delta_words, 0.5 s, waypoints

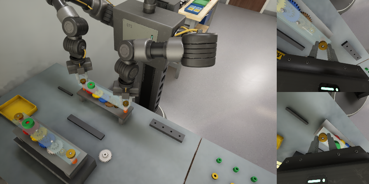R -247 642 666, 0 100 0, 93 0 38, 28. L -15 642 527, 0 100 0, 100 0 -1, 28. Base. Camera 774, 5 73 68, 100 -7 0

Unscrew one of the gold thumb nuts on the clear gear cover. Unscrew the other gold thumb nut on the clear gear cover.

R away 1 ccw 63 close 28 L away 1 ccw 65 close 28 B500500500
